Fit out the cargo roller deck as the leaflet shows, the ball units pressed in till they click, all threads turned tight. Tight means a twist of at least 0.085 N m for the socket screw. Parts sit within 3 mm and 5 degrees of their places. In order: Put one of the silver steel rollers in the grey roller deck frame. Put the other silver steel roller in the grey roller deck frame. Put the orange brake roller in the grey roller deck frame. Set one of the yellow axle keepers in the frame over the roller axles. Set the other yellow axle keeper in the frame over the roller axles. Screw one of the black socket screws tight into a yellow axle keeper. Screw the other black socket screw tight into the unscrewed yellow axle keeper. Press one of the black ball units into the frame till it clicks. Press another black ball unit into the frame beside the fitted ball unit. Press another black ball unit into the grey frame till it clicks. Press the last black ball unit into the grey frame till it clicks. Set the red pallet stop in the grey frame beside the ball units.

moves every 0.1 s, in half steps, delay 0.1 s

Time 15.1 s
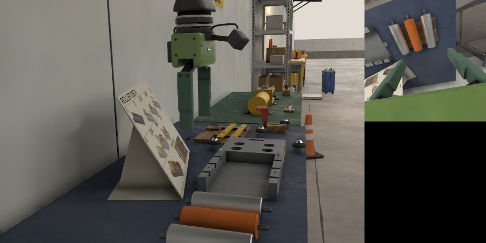C512 R505535412500600500469500405104e578389378

hold
B500499501
B500495503
B500489505
B500484508
B500479511
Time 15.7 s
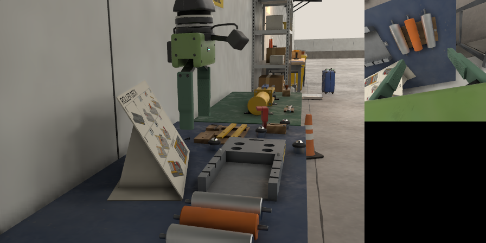C512 R505535413500600500470500405104e578389379

B499473514
B499468516
B499464518
B498460521
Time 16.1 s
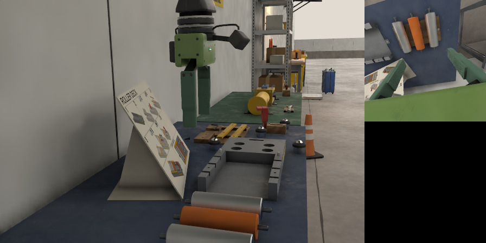C512 R506535418500600500475500403104e581389389

B497455523
B496450525
B495446527
B493443528
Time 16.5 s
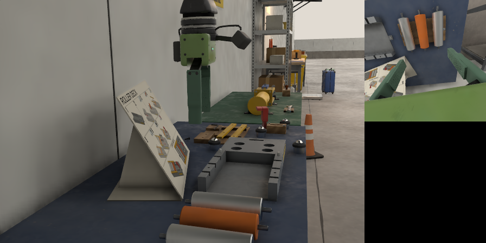C512 R508535425500600500482500402104e585389403

B491440530
B490438532
B488435533
B485433533
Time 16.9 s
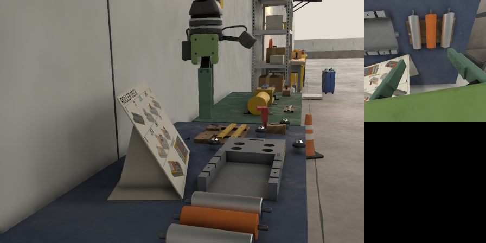C512 R511535434500600500490500401104e590389415

B483432534
B482431535
B480431536
B477431535
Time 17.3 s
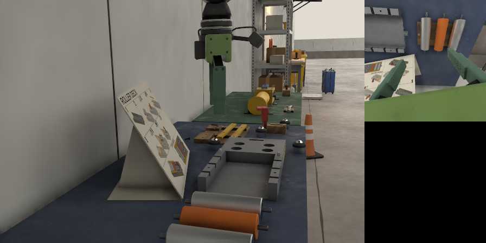C512 R518535445500600500501500400104e598389435

B475431535
B474433535
B473435535
B471437534
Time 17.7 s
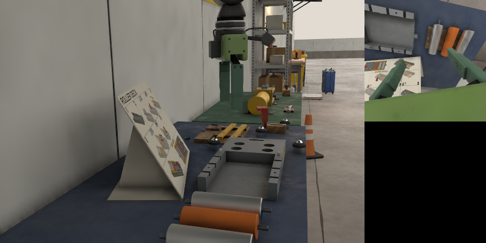C512 R526535456500600500511500401104e607389455

B470440533
B470443532
B470446531
B471449529
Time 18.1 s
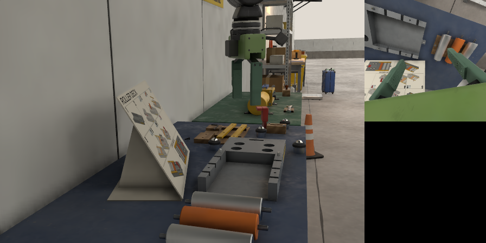C512 R537535466500600500522500402104e617389473

B471453527
B472458525
B474462524
B476465522
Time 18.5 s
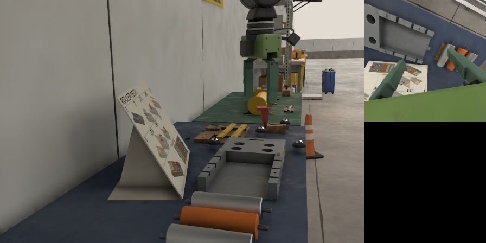C512 R546535475500600500530500405104e626389489

B478469519
B480474516
B482478514
B485482512
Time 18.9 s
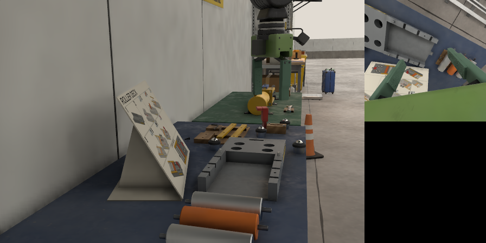C512 R554535481500600500536500407104e632389499

B489486510
B492491507
B495495504
hold
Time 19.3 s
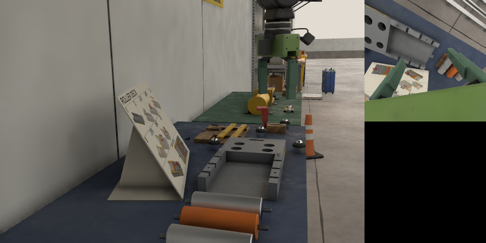C512 R558536483500600500538500408104e636389504

hold
hold
hold
hold
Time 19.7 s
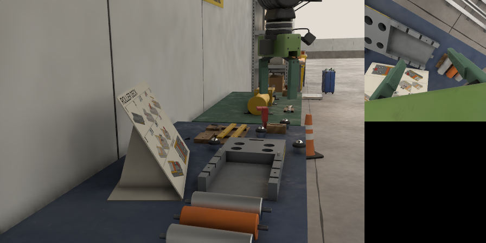C512 R558535483500600500539500408104e636389505

hold
R493506490504490502462
R487512477507476502500
R479522459513462502500
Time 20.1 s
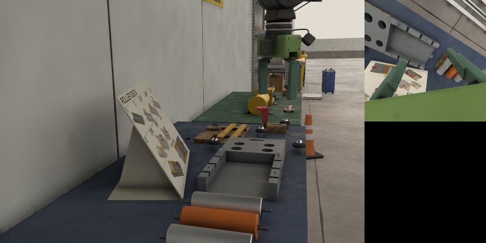C512 R557537481499600503547503412091e634391502

R471526451518450505500
R467530440521444505500
R466530439521444505500
R464530440520444504500
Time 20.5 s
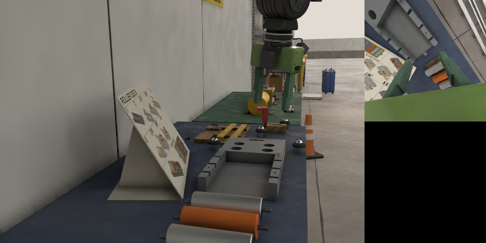C512 R551542470494599514574514434066e630395493

R463530439521444502500
R465530438522444504500
R463530436521444505500
R463530436521444505500
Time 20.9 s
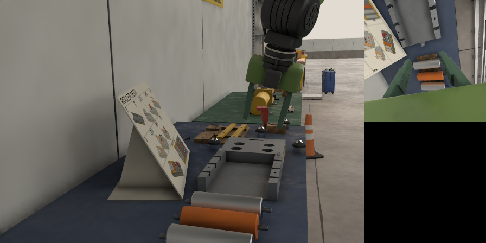C512 R543549457483595525594524475066e623403479

R462532435524444505500
R462530432525444504500
R462530432525444504500
R461532430524446505500
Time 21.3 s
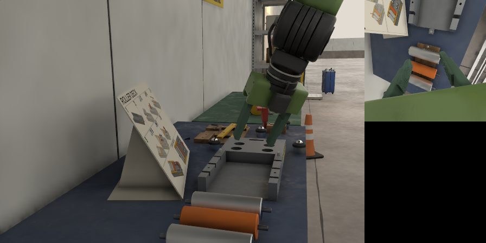C512 R533557440466588532593526527066e618414462

R459530429524446505500
R459530429525446504500
R461532427527446505500
R458532424528446507500
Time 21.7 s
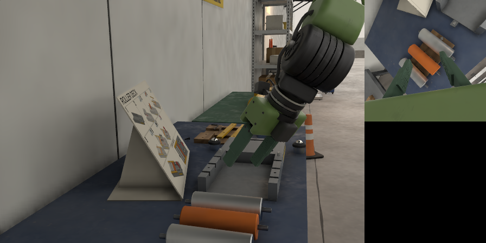C512 R525562427452582532576520562066e615421453

R460532423528446507500
R461530425525450507500
R463528430524454508500
R471522448520464507500
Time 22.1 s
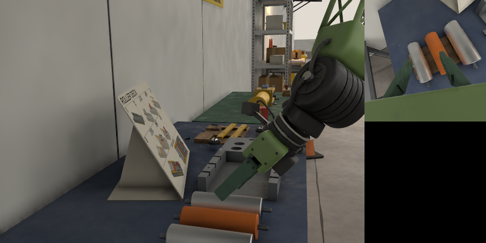C512 R516569410437573526545507589066e612432441

R483514467513476505500
R491504484
hold
R500502500500500500500
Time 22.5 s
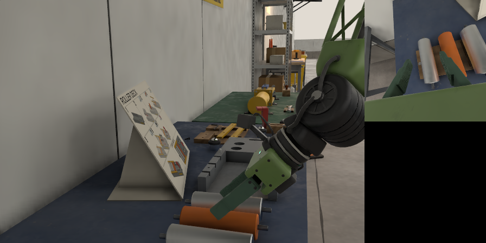C512 R512572403432569522531500595066e610438436

R501500501
R499502501
R487514504
R476530506
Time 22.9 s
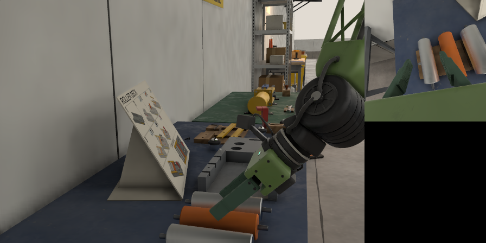C512 R511573404432569522531500595066e609439436

R470548509
R474554507500498500500
R483554505
R490550504
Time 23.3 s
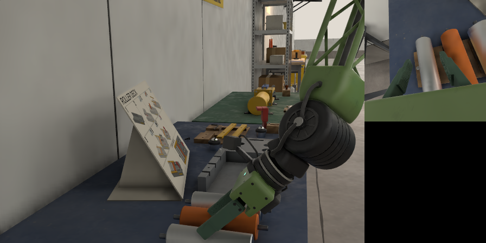C512 R506583405432570522531500595066e604445435

R496540501
R497532500
R500520500
R500514500
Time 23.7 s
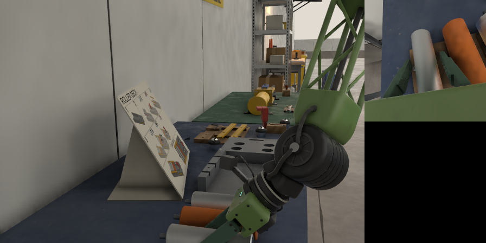C512 R505591405431569522531500595066e600452433

R500506500
hold
hold
R501500499500500500475
hold
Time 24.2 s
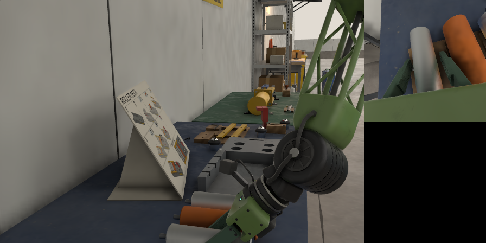C512 R505593405431569522530500595066e600453433

R500500500
hold
hold
hold
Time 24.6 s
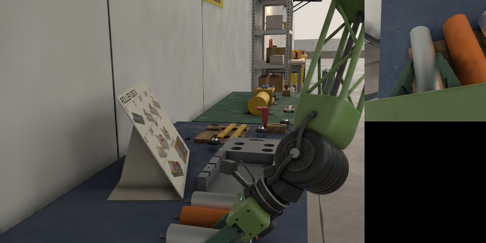C512 R505593405432569522530500595049e600453433

hold
R500500500500500500490
hold
hold
hold
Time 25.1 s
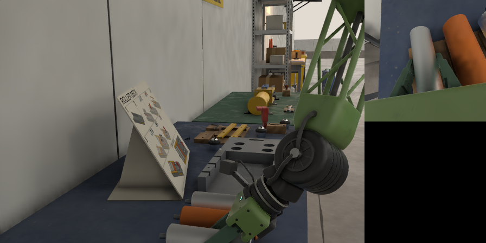C512 R505593405431569522530500595049e600453433

hold
R500488500
R500472500
R501454504
R505444514
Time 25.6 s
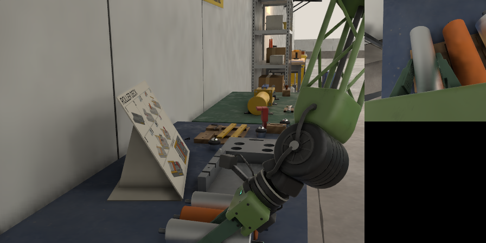C512 R505589405432570522530500595049e601452433

R514442542504500502500
R522448572507500502500
R527462589507498502500
R528472596507498502500
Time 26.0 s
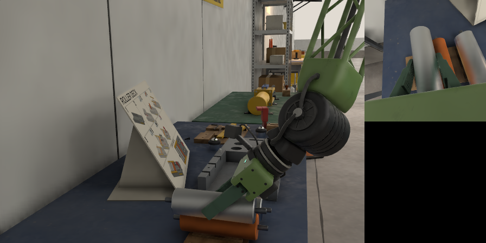C512 R509578417431568524530497595049e604441440

R530478598507500502500
R530482598506500500500
R530488598
R531488596503498500500
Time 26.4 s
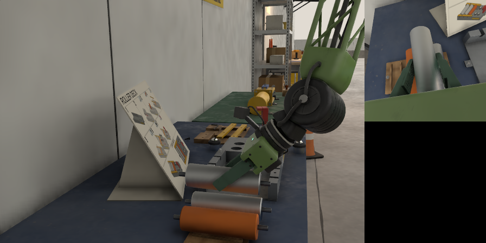C512 R516573438430567525529494596049e606431451

R531492596
R530494598500500500500
R530498598
R532498598499502499500
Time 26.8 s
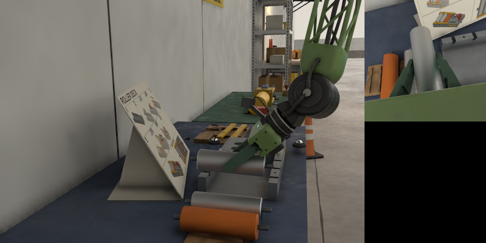C512 R523572460430567525528493596049e606424463

R532500598496502498500
R531504596496502498500
R530508595496502498500
R530512592494504500500
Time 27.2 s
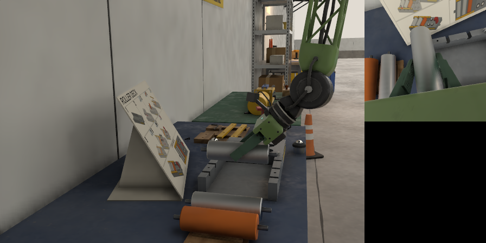C512 R530573481431568524528496596049e604419477

R526518582494504500500
R521524565496504498500
R512528537497502500500
R506524516
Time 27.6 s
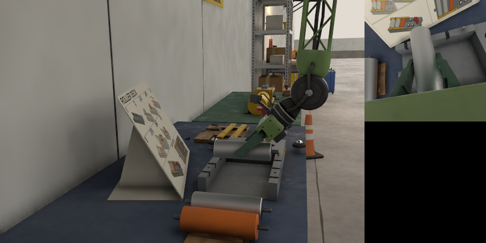C512 R535579498432569522531500595049e597421489

R503512503
hold
hold
R499500499
hold
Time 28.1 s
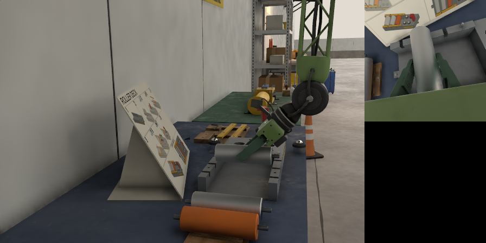C512 R536580498431569522531500595049e596422489

R500498500
R500504500
R501518499
R501530499
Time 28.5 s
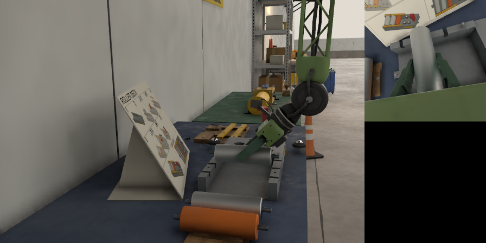C512 R536581498431569522531500595049e595423489

R500532500
R500530500
R500524500
R500516500
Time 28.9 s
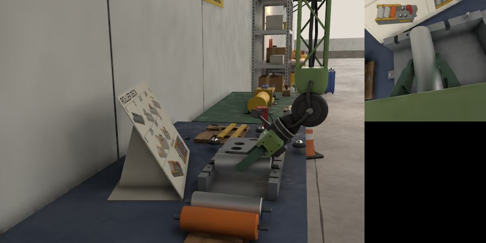C512 R535588498431569522531500595049e590429487

R500510500
R501504499
R503500500
hold
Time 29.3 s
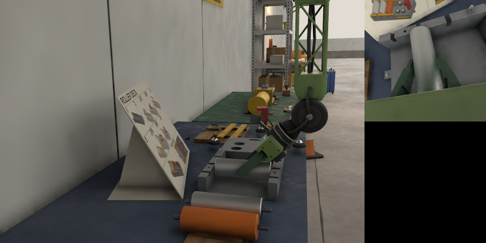C512 R536591498431569522531500595049e588432486

hold
R500500500500500500510
R500500500500500500507
hold
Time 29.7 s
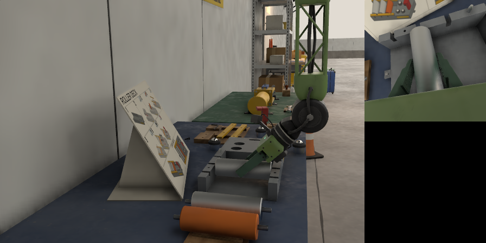C512 R536591498431569522531500595056e588432486

hold
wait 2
R500478500
R499456496
R497438479501498499500
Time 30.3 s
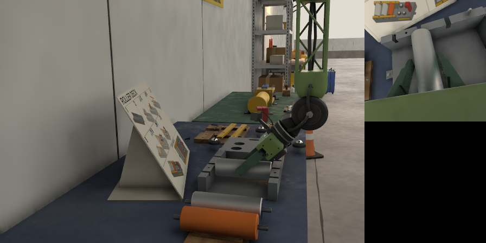C512 R536588498431569522531500595056e589430487

R488434454503498500510
R484452426503498500500
R482478403503498500500
R478496393503500500500
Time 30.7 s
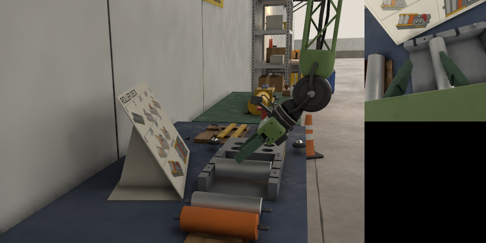C512 R532576482431569523529498596066e602420479

R481498393
R481500393
R478502393
R479502394497500500500
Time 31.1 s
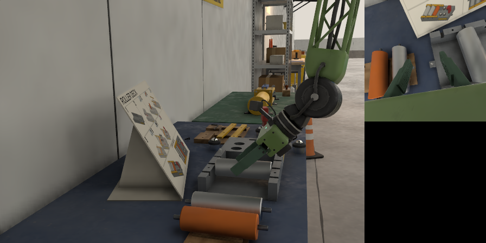C512 R528576462431569524530497595066e605423467

R482500403494500500500
R486498429
R491498454497500500500
R495498477
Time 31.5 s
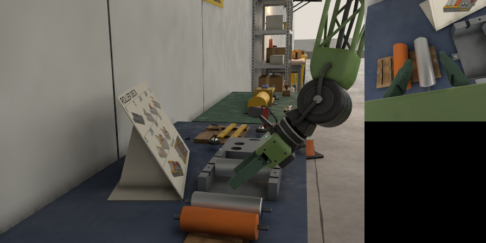C512 R524576443431569522530499595066e607426456

hold
hold
R500500500
R497502500
R490512504
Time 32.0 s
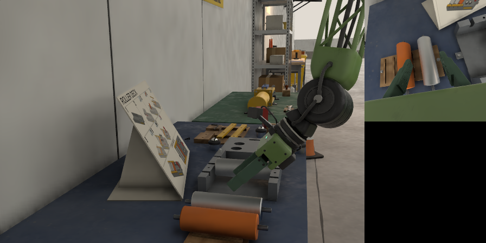C512 R524576441432570522530500595066e608427455

R480524508
R477538507
R478546506
R484546504500502500500
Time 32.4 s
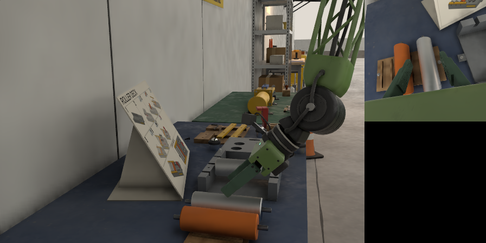C512 R520581442432570522530500595066e603431454

R491540502
R497534500
R499526501
R499518501
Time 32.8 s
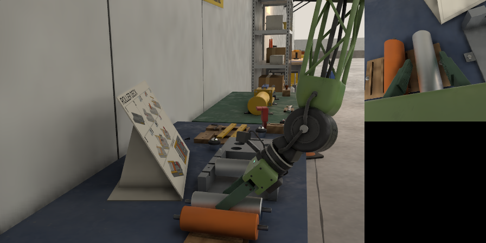C512 R518591443432570522531500595066e597440452

R500510500
R500504500
hold
R500500500500500500475
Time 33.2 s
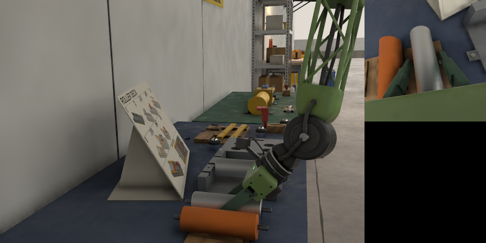C512 R518593443432570522531500595066e596441451

hold
hold
hold
hold
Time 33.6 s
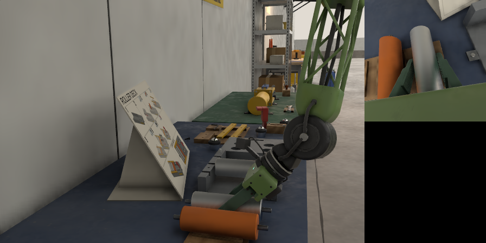C512 R518593443432570522531500595049e596441451

hold
hold
hold
R500488500
R501474501
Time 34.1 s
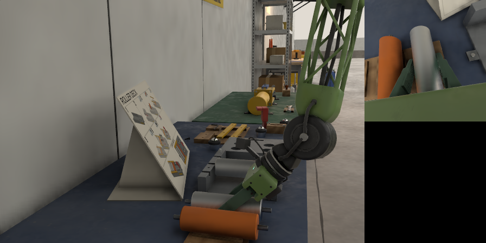C512 R518592443432570522531500595049e597440451

R503456506
R505444517
R514446544501498501500
R522454572
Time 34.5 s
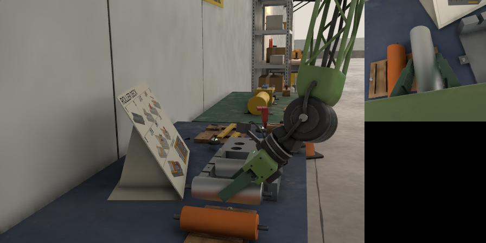C512 R519583446432569522531500595049e600434455

R527468586
R528480590501500499500
R528488590
R527496589500502500500
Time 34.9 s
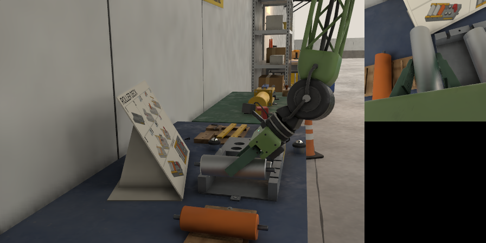C512 R526577467431569522529499596049e602423470

R523504579
R518514562
R513520535
R506520513
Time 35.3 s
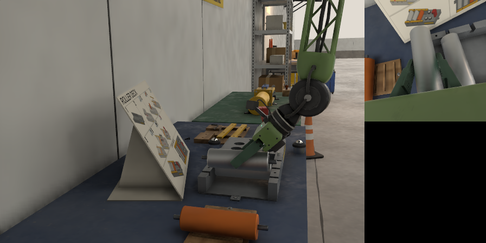C512 R530579480432569522530500595049e600422477

R501512501
hold
hold
R500498500499500501500
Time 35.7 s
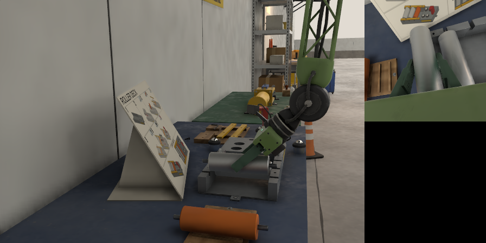C512 R530581481432569522530499595049e598425477

hold
hold
R501510499
R500524500
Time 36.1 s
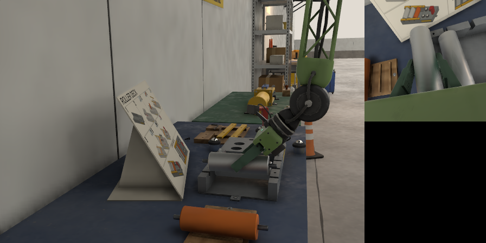C512 R530581481431569522531500595049e598425477

R500532500
R500530500
R501522499
R501518499
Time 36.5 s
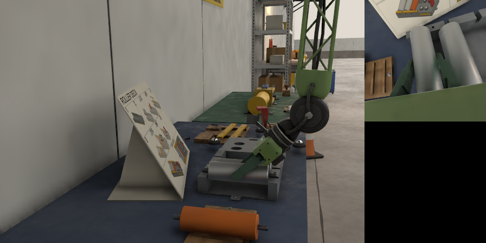C512 R530588481431569522530500595049e593430476

R501512501
R500506500
R500502500
hold
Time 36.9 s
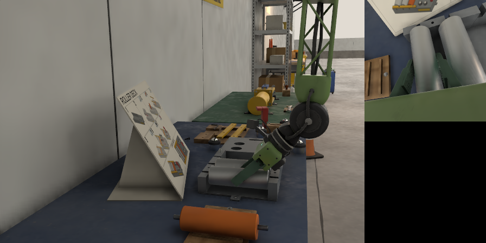C512 R530591481431569522531500595049e591433475

hold
hold
R500498500
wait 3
R500500500500500500510
R500500500500500500507
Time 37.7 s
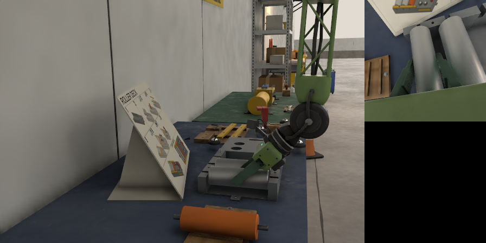C512 R530591481431569522530500595049e591433475

hold
hold
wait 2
R500482500
R500464497
